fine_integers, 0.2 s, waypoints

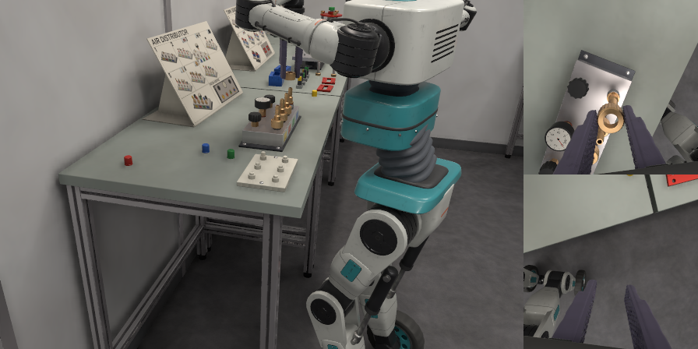R 299 -400 1028, 0 0 -100, -5 -100 0, 40. L 420 -93 1022, -1 1 -100, -62 -79 -1, 35. Base. Camera -396 1185 1390, 53 -73 -43, -81 -59 2
29938,-39959,102757,31407,-729,3,3953,42015,-9290,102182,-29613,10195,151,3524,0,0,0

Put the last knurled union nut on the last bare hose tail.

29937,-39945,102763,31417,-730,10,3953,41867,-9753,101465,-29678,10048,56,2158,-1,-5,-3
